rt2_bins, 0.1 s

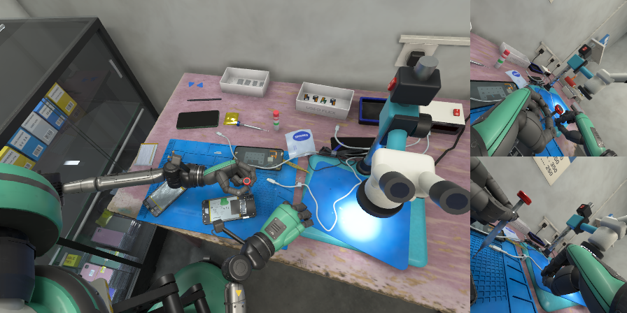R 514 85 48, 61 10 -79, 76 24 61, 0, tips 14 39 124, 22 48 125, 4 50 125, -12 51 122, -28 53 109. L 443 182 96, 35 -93 -13, -94 -35 0, 0, tips 18 -37 106, 19 -53 107, 6 -46 62, -10 -43 56, -22 -42 51. Camera 362 -77 694, 13 52 -84, 88 -45 -15

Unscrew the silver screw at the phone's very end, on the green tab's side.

0 128 128 128 128 128 128 254 128 128 128 128 128 128 128 128 128 128 128 128 128 128 128 128 128 128 129 128 114 253 128 128 128 128 128 128 128 128 128 128 128 128 128 128 128
